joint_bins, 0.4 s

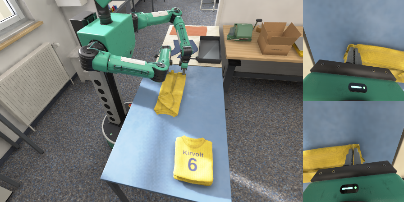R joints 73 -18 -103 85 -109 80 -84, 358 254 30, 4 3 -100, -17 98 2, 4. L joints 81 54 -107 112 77 -71 -110, 493 277 29, -5 1 -100, 16 -99 -2, 2. Torso joints 641. Base. Camera 756 -856 910, -32 61 -72, 92 39 -8

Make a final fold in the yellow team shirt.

138 139 140 149 134 132 132 7 142 123 132 136 137 108 138 0 131 128 128 128
